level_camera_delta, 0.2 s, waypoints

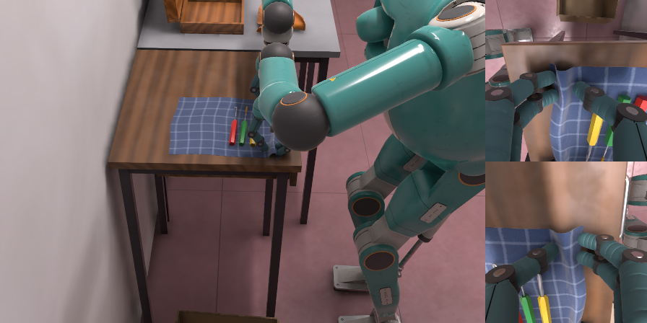R 90 916 1212, -1 100 0, 100 1 -7, 20, tips 0 -17 145, 12 20 146, -12 19 146. L 84 916 1043, 1 100 1, -100 1 7, 17, tips 0 16 145, 12 -20 147, -12 -16 147. Base. Camera 1693, 1 68 73, 100 -2 0

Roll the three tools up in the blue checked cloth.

R495502501500500500494t500503501i500496501m500497501 L497503499500500500492t500496501i500506500m500506500 B500500500
